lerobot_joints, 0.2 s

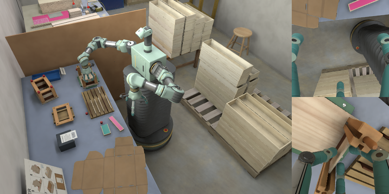R joints 77 64 -80 106 -130 111 105, 446 -363 77, -4 2 -100, 17 99 1, 31, tips 0 -16 146, 24 14 146, -24 14 146. L joints 128 65 -99 112 -117 137 -78, 382 354 319, 0 0 -100, 24 -97 0, 142, tips 0 82 147, 71 -41 147, -71 -41 147. Torso joints 310. Base. Camera 911 1228 1444, -40 -57 -72, -82 58 0
{"right_j1.pos": 77.1, "right_j2.pos": 63.6, "right_j3.pos": -79.9, "right_j4.pos": 106.2, "right_j5.pos": -129.9, "right_j6.pos": 111.1, "right_j7.pos": 105.5, "right_grip.pos": 22, "right_thumb_x.pos": 0.0, "right_thumb_y.pos": -15.7, "right_thumb_z.pos": 146.3, "right_index_x.pos": 23.5, "right_index_y.pos": 14.1, "right_index_z.pos": 146.1, "right_middle_x.pos": -24.0, "right_middle_y.pos": 14.1, "right_middle_z.pos": 146.1, "left_j1.pos": 127.7, "left_j2.pos": 64.9, "left_j3.pos": -98.8, "left_j4.pos": 111.6, "left_j5.pos": -117.0, "left_j6.pos": 137.0, "left_j7.pos": -78.4, "left_grip.pos": 100, "left_thumb_x.pos": 0.0, "left_thumb_y.pos": 82.0, "left_thumb_z.pos": 146.6, "left_index_x.pos": 71.1, "left_index_y.pos": -41.0, "left_index_z.pos": 146.5, "left_middle_x.pos": -71.1, "left_middle_y.pos": -41.0, "left_middle_z.pos": 146.5, "t1.pos": 309.7, "forward.pos": 0.0, "left.pos": 0.0, "turn_left.pos": 0.0}

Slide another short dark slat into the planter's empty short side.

{"right_j1.pos": 77.1, "right_j2.pos": 63.6, "right_j3.pos": -79.9, "right_j4.pos": 106.2, "right_j5.pos": -129.9, "right_j6.pos": 111.1, "right_j7.pos": 105.5, "right_grip.pos": 20, "right_thumb_x.pos": 0.0, "right_thumb_y.pos": -13.7, "right_thumb_z.pos": 146.3, "right_index_x.pos": 22.9, "right_index_y.pos": 13.2, "right_index_z.pos": 146.1, "right_middle_x.pos": -23.1, "right_middle_y.pos": 13.0, "right_middle_z.pos": 146.3, "left_j1.pos": 127.7, "left_j2.pos": 64.9, "left_j3.pos": -98.8, "left_j4.pos": 111.6, "left_j5.pos": -117.0, "left_j6.pos": 137.0, "left_j7.pos": -78.4, "left_grip.pos": 100, "left_thumb_x.pos": 0.0, "left_thumb_y.pos": 82.0, "left_thumb_z.pos": 146.6, "left_index_x.pos": 71.1, "left_index_y.pos": -41.0, "left_index_z.pos": 146.5, "left_middle_x.pos": -71.1, "left_middle_y.pos": -41.0, "left_middle_z.pos": 146.5, "t1.pos": 309.7, "forward.pos": 0.1, "left.pos": 0.0, "turn_left.pos": 0.0}
